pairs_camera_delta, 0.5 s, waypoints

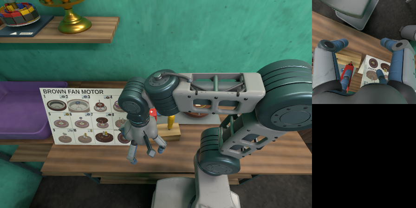R -49 145 560, -1 63 78, -92 -31 24, 122, tips 0 -69 157, 71 0 157, 0 71 157, -72 0 158. Base. Head 9 51. Camera 1556, 0 -63 -78

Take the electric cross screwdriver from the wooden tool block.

position x=+12 y=-79 z=-19 rotation rx=+0.0 ry=+16.1 rz=+19.5 grip=-43 thumb thumb_x=+0 thumb_y=+24 thumb_z=+0 index index_x=-23 index_y=+0 index_z=+0 middle middle_x=+0 middle_y=-23 middle_z=+0 ring ring_x=+22 ring_y=+0 ring_z=+0 | base forward=+0 left=+0 turn_left=+0.0 | head pan=-0.1 tilt=+0.0
